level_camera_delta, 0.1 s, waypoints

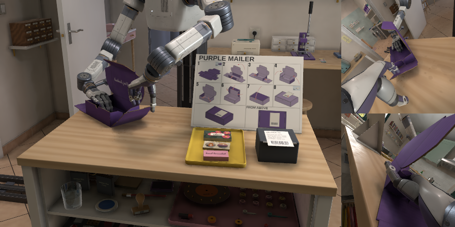R -297 553 1521, 32 85 -43, 48 -53 -70, 5, tips 96 77 61, 20 94 124, 3 100 127, -13 92 121, -39 126 82. L -102 422 1245, -2 100 9, 72 8 -69, 73, tips 15 -3 125, 23 -89 125, 6 -94 125, -10 -41 66, -21 -39 60. Base. Camera 541, 0 34 94, 100 1 0

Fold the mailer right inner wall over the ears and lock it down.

R500510501504500498495t497503500i501498501m501498501r500497500l500500501 L513506488495510496478t500487500i501512500m500512500r500500501l500500499 B500500500
